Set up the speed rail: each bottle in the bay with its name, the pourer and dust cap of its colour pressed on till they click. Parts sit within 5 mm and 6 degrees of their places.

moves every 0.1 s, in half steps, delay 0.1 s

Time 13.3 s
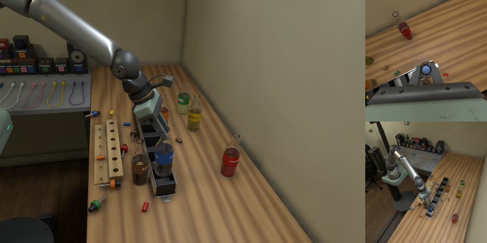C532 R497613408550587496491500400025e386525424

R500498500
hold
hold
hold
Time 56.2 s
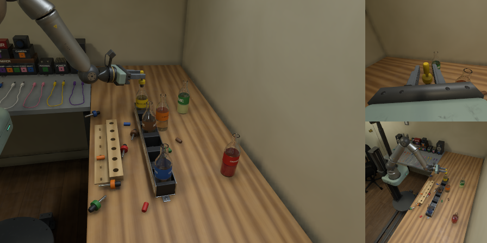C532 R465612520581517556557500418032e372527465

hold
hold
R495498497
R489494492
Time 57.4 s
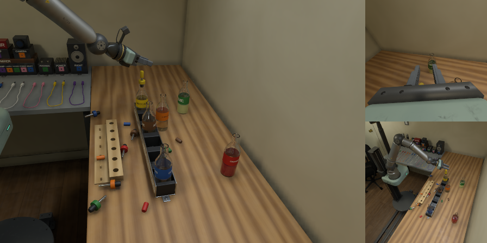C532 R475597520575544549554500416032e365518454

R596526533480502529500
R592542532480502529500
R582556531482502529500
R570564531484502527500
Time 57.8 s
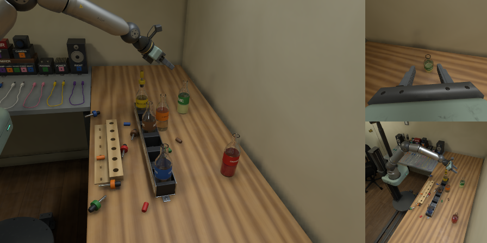C532 R496604527563567539552500415056e385531455

R555558526489500520500
R540546520492500513500
R524530512495500507500
R513518508498500502500
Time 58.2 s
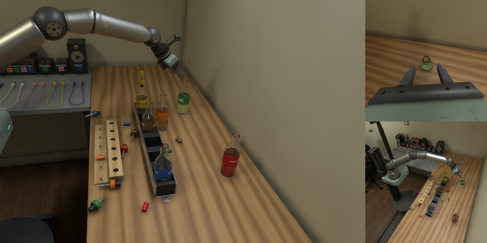C532 R506615532553578532552500415056e401553462

hold
hold
R500500502
hold
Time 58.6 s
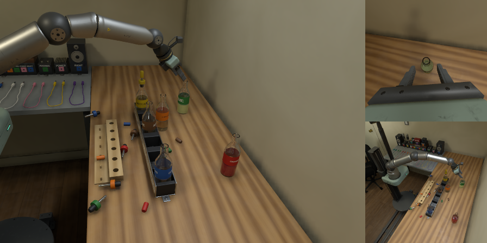C532 R507617533553579532552500415056e402557464

hold
hold
R504510501
R509522505
R516534512
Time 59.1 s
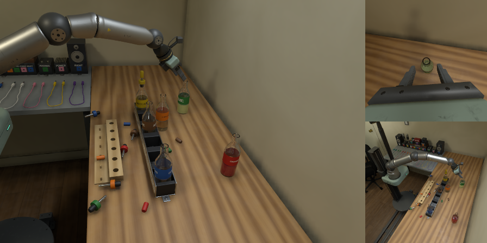C532 R508618533553579532552500415056e403557464

R520540513
R522538513
R520530513
R514520510
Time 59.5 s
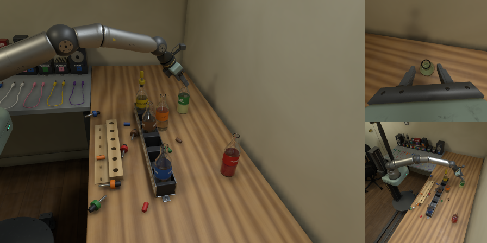C532 R512626535553579532552500415056e406568467

R509512505
R504504501
hold
hold
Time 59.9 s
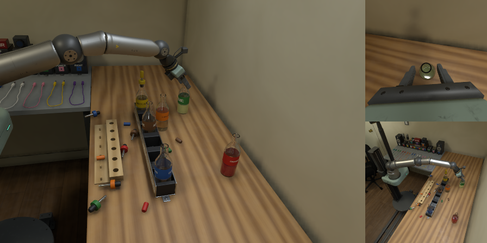C532 R514629537553579532552500415056e408574469

R500498500500502500460
R500498500500502500460
R500500500500500500460
R500500498500500500475
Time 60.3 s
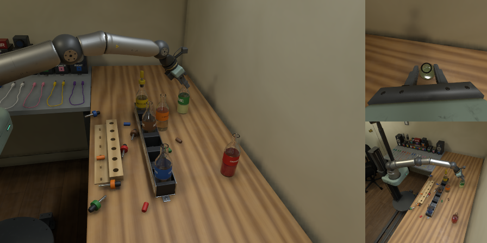C532 R514629537553579532551500414025e407574469

R500500500
hold
hold
hold
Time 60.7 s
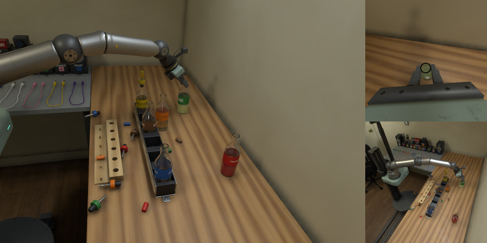C532 R514629537553579532551500414025e407574469

R500496500
R500490500
R498474498
R493460493
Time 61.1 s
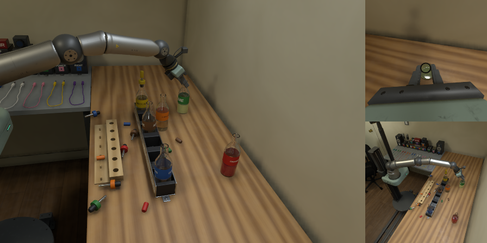C532 R514628537553579532551500414025e407574469

R479448483
R465440473
R449436462
R437442451
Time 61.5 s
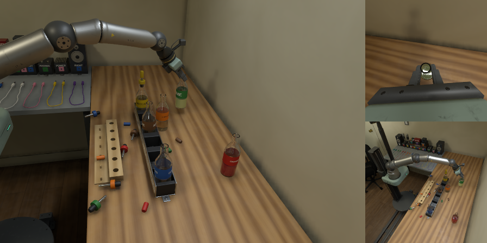C532 R510618534553579532551500414025e404560465

R430446444500502502500
R426448441
R425450439500502500500
R427452437
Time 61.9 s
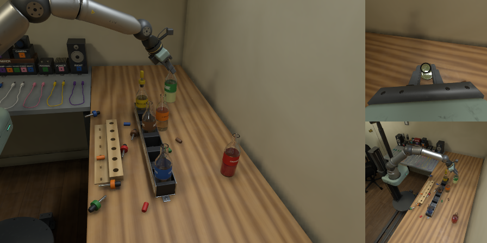C532 R495606522553579532551501414025e391536455

R429458434498504500500
R433466434
R443488438500504500500
R457514444500504502500
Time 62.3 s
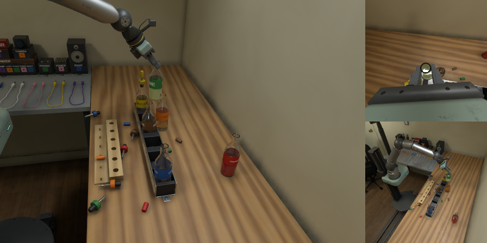C532 R479597507554579530549500413025e375520444

R471540458500504502500
R483556472500504500500
R495560485
R499550496
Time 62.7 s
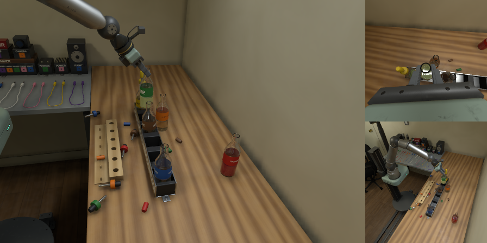C532 R472604497555578529546500411025e370517441

R500532498
R500516500
R500504500
hold
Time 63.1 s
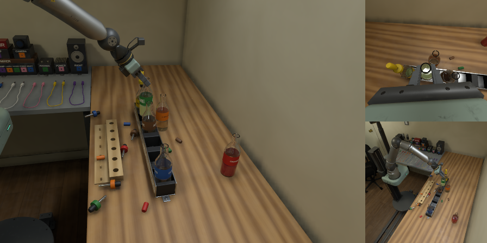C532 R472612497555579528546500411025e373519442

hold
hold
hold
R498504500
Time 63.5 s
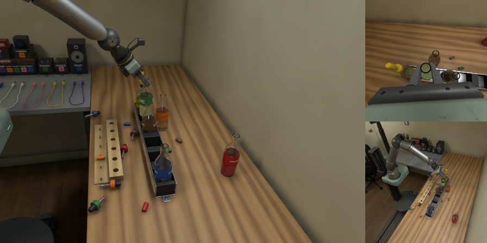C532 R472612497555579528546500411025e373519442

R498512500
R498522500498500502500
R498528500
R498538500
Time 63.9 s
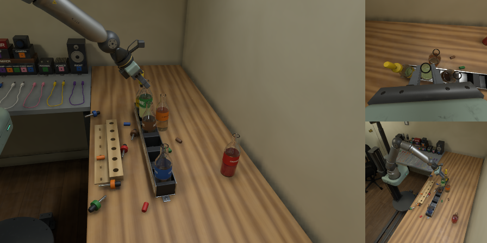C532 R472615497554579528546500411025e374519443

R498546500
R500542500
R500534498
R498520498
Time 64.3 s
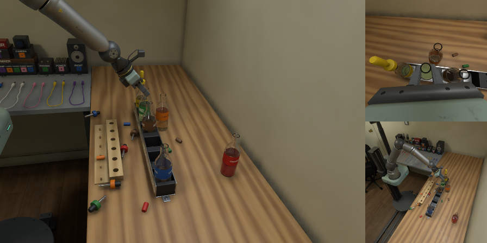C532 R472625497554579528546500411025e378522446

R498512500
hold
hold
R500502500500502500521
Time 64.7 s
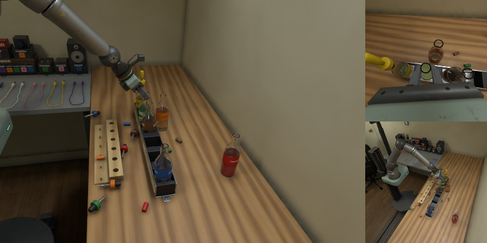C532 R472628497554579528546500411025e379523447

hold
hold
hold
hold
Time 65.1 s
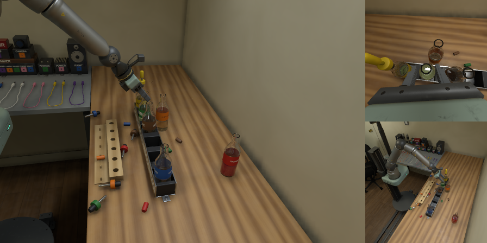C532 R472628497554579527545500411046e379523448

hold
R496494499
R489486496
R480476491500506502500
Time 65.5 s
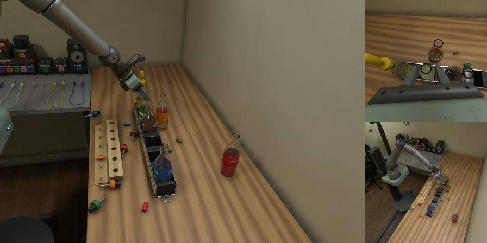C532 R472628497554579527545500411046e378523448

R472472488499516504500
R462472492497530509500
R454476493496542513500
R450486494497552517500e442494556
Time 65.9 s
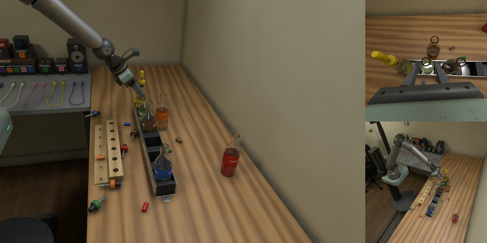C532 R465622495554581520533501406046e369519452

R447494498497560519500e454502554
R447500500499564518500
R444504505501564518500
R444510503503562520500
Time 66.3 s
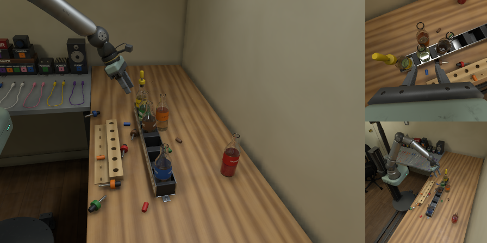C532 R454620494547588497491501400046e358519463

R444512505505562519500
R444512507507562517500
R445514509511562517500
R445514509513562516500
